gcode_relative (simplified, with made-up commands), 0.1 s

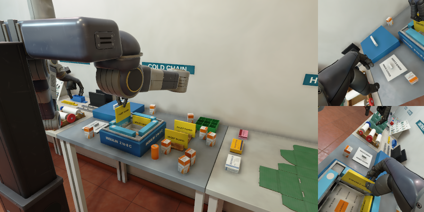R 486 129 199, -3 1 -100, 5 100 0, 3, tips 15 35 124, 24 52 125, 5 54 124, -10 43 56, -22 42 51. L 383 390 252, 0 0 -100, -100 0 0, 48, tips 15 -15 124, 23 -78 125, 6 -78 125, -10 -40 66, -21 -39 60. Base. Camera -312 -538 589, 82 44 -36, 47 -88 0

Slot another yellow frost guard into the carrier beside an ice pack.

T1 G91 G1 X1.2 Y0.2 Z-5.8 A0.2 B1.9 C-0.2 S0.0
T2 G91 G1 X0.0 Y0.0 Z0.0 A0.0 B0.0 C0.0 S48.4
